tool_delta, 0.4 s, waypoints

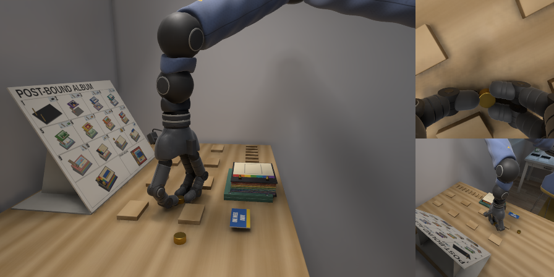R -68 292 596, 0 100 0, 62 0 78, 10, tips 0 -18 157, 15 15 159, -15 15 159. Base. Camera 295, 0 23 97, 100 1 0

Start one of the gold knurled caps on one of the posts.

R497504457500500487490t500504499i500497499m500497499 B500500500
